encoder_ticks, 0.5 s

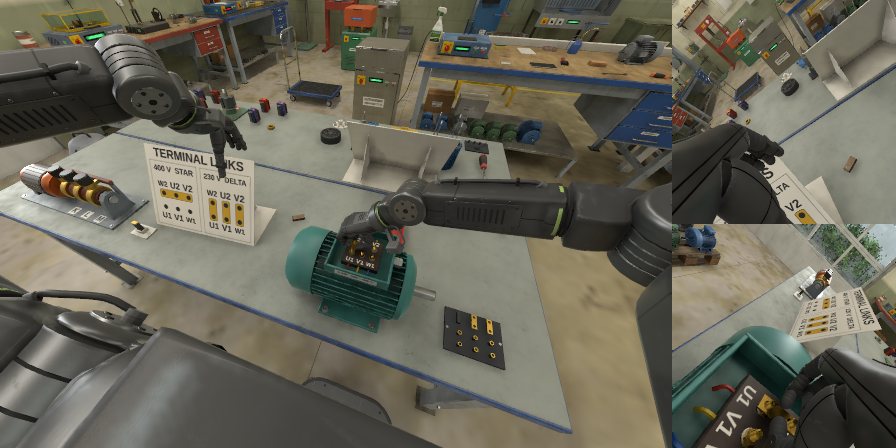R joints 96 17 -111 99 102 -34 -15, 436 91 217, 0 0 -100, 1 100 0, 4, tips 15 27 91, 15 49 92, 6 38 53, -8 35 47, -18 35 43. L joints 8 109 4 125 83 -64 53, 443 370 404, 0 0 -100, -98 -21 0, 81, tips 13 10 103, 18 -89 104, 3 -90 105, -11 -90 102, -24 -88 86. Torso joints 813. Base. Camera 126 27 678, 61 21 -77, 33 -94 0
3140,2239,783,3173,3214,1666,1875,4,15,27,91,15,49,92,6,38,53,-8,35,47,-18,35,43,2135,3289,2091,3466,2998,1320,2649,81,13,10,103,18,-89,104,3,-90,105,-11,-90,102,-24,-88,86,813,0,0,2048

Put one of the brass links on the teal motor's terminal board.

3140,2239,783,3173,3214,1666,1875,8,15,23,91,15,52,92,6,38,53,-8,36,47,-18,34,44,2136,3289,2091,3466,2998,1320,2649,81,13,10,103,18,-89,104,3,-90,105,-11,-90,102,-24,-88,86,813,0,0,2048
